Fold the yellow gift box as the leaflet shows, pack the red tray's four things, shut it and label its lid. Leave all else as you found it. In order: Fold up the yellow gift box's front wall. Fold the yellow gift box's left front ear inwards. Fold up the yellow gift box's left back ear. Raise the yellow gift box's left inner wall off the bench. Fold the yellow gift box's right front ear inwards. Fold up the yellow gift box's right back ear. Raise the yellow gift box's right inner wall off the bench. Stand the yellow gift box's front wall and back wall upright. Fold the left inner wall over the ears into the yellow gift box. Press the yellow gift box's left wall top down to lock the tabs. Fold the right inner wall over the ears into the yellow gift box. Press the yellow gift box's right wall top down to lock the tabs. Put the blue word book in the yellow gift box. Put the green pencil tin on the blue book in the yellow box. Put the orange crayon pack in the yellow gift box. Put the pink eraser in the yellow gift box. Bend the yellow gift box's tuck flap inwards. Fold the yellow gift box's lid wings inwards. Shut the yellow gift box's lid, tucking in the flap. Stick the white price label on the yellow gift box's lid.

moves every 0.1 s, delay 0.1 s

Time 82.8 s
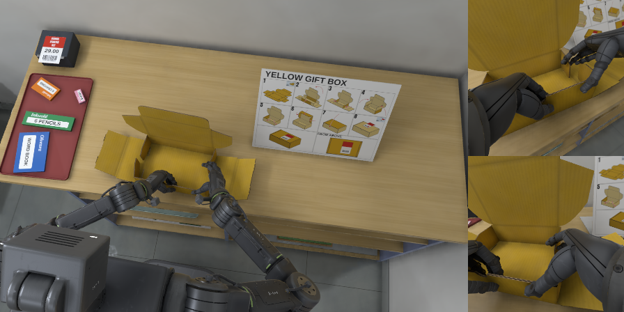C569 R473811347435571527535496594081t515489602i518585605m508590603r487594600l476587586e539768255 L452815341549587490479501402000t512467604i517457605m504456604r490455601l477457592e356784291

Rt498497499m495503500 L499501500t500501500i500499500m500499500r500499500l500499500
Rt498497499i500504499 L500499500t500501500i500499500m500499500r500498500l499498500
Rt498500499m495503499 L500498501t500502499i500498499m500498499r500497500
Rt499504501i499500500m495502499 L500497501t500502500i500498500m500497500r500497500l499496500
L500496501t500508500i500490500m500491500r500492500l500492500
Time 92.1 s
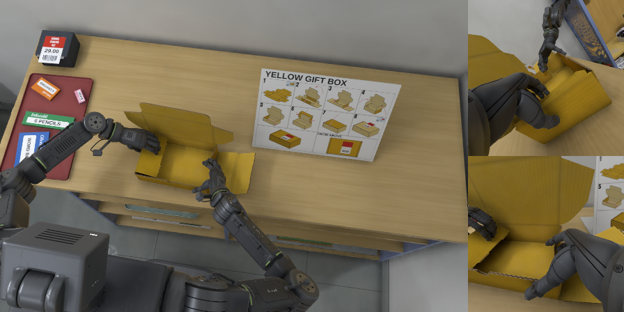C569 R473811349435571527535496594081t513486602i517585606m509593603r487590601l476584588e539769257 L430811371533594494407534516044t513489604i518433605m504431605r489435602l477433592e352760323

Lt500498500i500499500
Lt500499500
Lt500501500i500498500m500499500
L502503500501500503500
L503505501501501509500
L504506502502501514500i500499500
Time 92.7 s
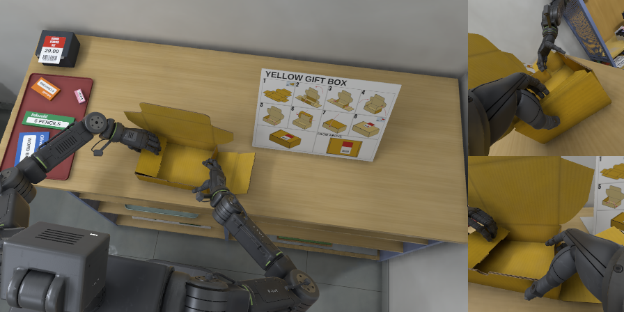C569 R474811349435571527535496594081t513486602i517585606m509593603r487590601l476584588e539769257 L430812371532595495407532516047t512491604i518432605m504431605r489435602l477433592e352760323

L504507501503501517500
L503505501503500515500
L502503500
Lt500499500
hold
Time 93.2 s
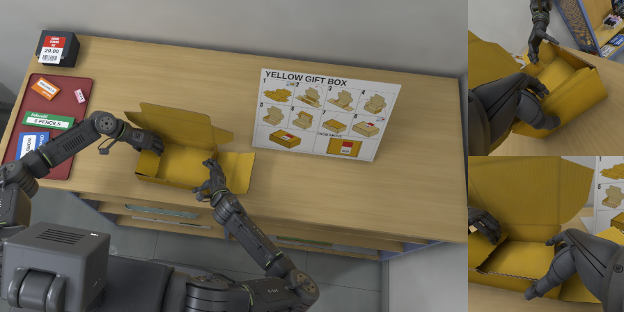C569 R474811349435571528535496594081t513486602i517585606m509593603r487590601l476584588e539769256 L431814371513599498402513518048t513491604i518431605m504430605r489435602l477433592e354757327

hold
L498501500500500501500t500496500i500501500
L497501500500499502500t500492500i500503500m500501500
L496501500500498503500t500491500i500505500m500503500l500502500
L496501500500498504500
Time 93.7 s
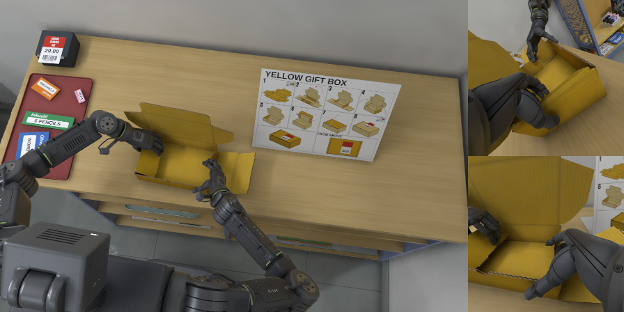C569 R474811349435571528535496594081t513486602i517585606m509593603r487590601l476584588e539769257 L430814372511599498402511517043t513488604i518432606m504431605r489434602l477434592e354756327

L496501501501497504500t500493499i500505499m500504499r500502500l500503500
L496501501501497503500t501492499i500506499m500504499r500503500l500503500
L496501501501497503500t501491499i500506499m500505500r500503499l500503500
L496501501500497503500t501491499i500506500m500504500r500504499
L496502500500497503500t500490499i500507500m500504500r501504499l500502500
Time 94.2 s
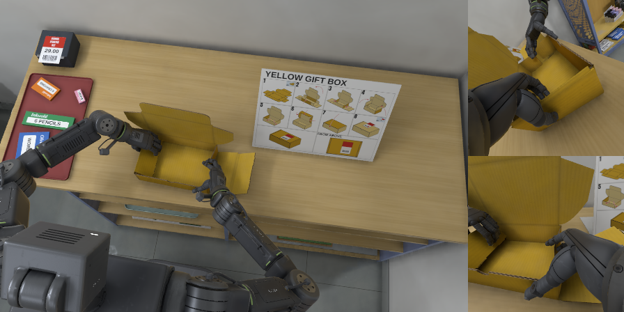C569 R474811349435571528535496594081t513486602i517585606m509593603r487590601l476584588e539769256 L428815372506600499401506514033t513482604i518437605m504435605r489437602l477437592e353756327

L496502500500497503500t500490498i499508499m500506499l500503500
L496502500501497503500t501489498i499509499m500507499r500504500l500504500
L496502500501497503500t501489497i499510498m500507499r500504500l500504500
L496501500500498503500t501489497i500509498m500507499r500505500l500503500
L496502500500499503500t501489497i500510498m500507499r500505499l500503500
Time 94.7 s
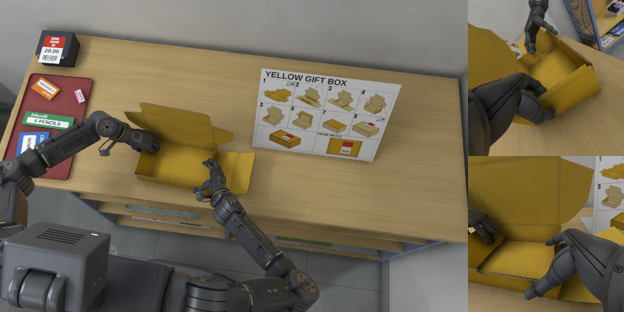C569 R474811349435571528535496593081t513486602i517585606m509593603r487590601l476584588e539769256 L427816372502600500400502510021t513475603i517442605m504440605r490440602l477442592e352755327

L496503500t502488496i500511497m500508498r500506499
L497504499t502486496i500511497m500508498r500506499l500501500
L497504499t502485496i500512497m500508498l500501500
Lt502484495m500509498r500506499
Lt502483494i499512496m500509497
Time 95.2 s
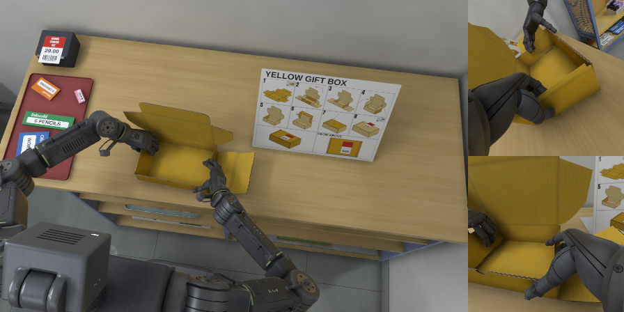C569 R474811349435571528535496593081t513486602i517585606m509593603r487590601l476584588e539769256 L427816372500600500400500509018t513473603i518444605m503442605r489442602l477443592e352755327

Lt503481493i499514496m500510497r500507498l500502500
hold
Lt503480492i499514495m500510496r501507498
Lt503478491i499515495m500511496l500502500
hold
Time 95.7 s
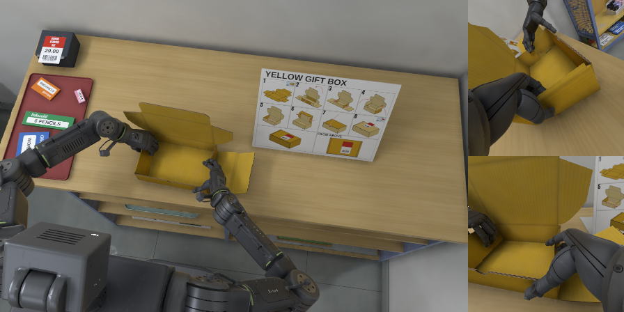C569 R474811349435571528535496593081t513486602i517585606m509593603r487590601l476584588e539769256 L426816372500600500400500510016t513472603i517445605m503443605r489443602l477444592e352755327

Lt504476490i500516494m501511496l500503500
hold
R499498500t500503500i501500500m495500500 Lt504475489i500517494m501512496r500507498l501503499
R497484500498499500500t500509502i500497501m495499501 L498503499t504474488l501504499
R492472500497497497500t500512503i500495501m495498501
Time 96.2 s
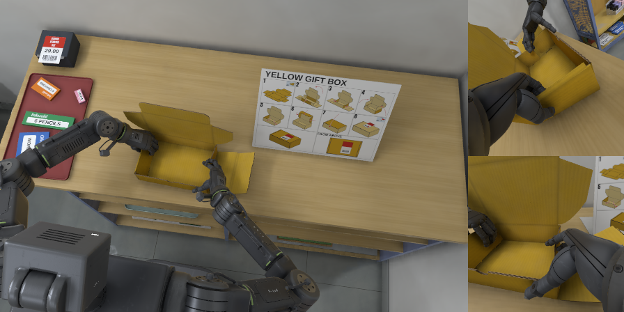C569 R474810349435571527535497594081t513489602i518583606m507592603r488588601l476584588e539768257 L426816372500600500400500510014t513472603i517446605m504444605r489443602l477445592e352755327

R482468500496492492500t500513504i500499501m497493503r502502501l500504498 Lt504472487i500518493m500511495r501507498l500502500
R473473499494487488500t500513504i500493500m499492502r500493500l501500500 Lt505471486m500511495r501507498l500502500
R467479499493484485500t501507502i500495499m499495501l501502498e498488544 Lt505470485i499517493
R465483499493483484500t501501501r500491500l501501499 Lt505469484i498517493l500502500
R464485499493482483500t500488497i500513497m500504500r500509500l500502499 Lt504470484i498519492m501511495r500507498
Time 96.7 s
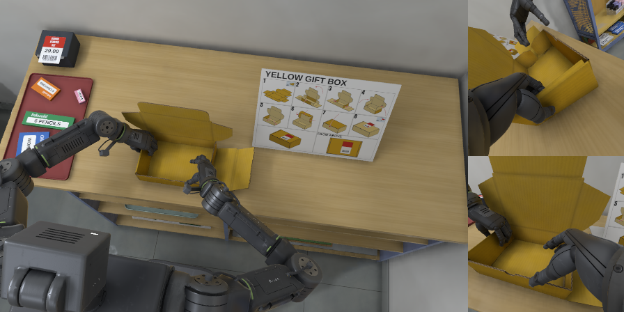C569 R465801349442580514522499598065t513502606i517574608m503585605r489580602l477586586e541765266 L426816373500600500400500509012t514471603i518447605m503445605r490445601l477447592e352755327

R463486499493482483500m500505500l500499501
R463487499492482483500i500511498l500499501 Lt504469483i499521491m501512495l501503499
R463489499492482483500t500496499
R464491499492482483500l500501500
R463492499493482483500e469482552 Lt503472484i504523490l499500500
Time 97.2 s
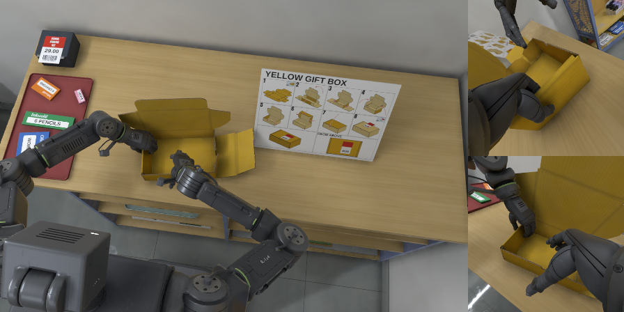C569 R450796348465593490496509600081t513490603i517589604m503590605r489590602l477587586e531762289 L426817372500600500400500509008t516467602i513446605m503447604r489450600l478450591e352755327

R463493499493482483500e469472554 Lt500473485i504524489r500502500
R463494499493482483500e468463556
R464496499493483483500e464459553
R464497498493483483500e459458549 Lt498474486r501503500
R464497498493483484500e454458543
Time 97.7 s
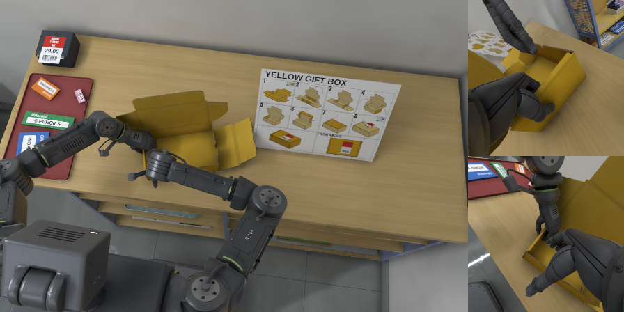C569 R436795348492597475475522594081t513489603i517589604m503590605r489590602l477586587e517748311 L426817373500600500400500509007t517467602i516446605m504448604r490451601l477449591e352755327

R466499498494484485500e453465534
R473505498495487488500e459471525
R481509499497491491500e469480516 Lt497475486r500504499
R490508499498495495500e481487509
hold
